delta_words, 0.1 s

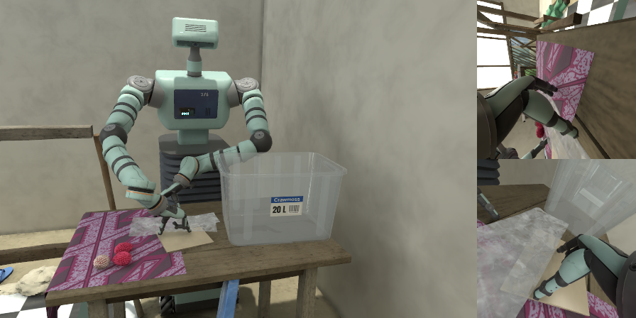R -194 484 953, -7 97 25, 97 0 24, 56, tips 12 -9 104, 13 84 105, 6 37 62. L -253 491 1104, 12 80 -59, 99 -4 14, 77, tips 12 6 105, 18 -85 106, 3 -84 106. Camera 1109, 0 24 97, 100 -2 0

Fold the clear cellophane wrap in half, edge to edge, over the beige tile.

R left 1 away 2t500500500i500504499m500500500 L right 1 up 1 near 5 close 1t500500500i500500500m500500500
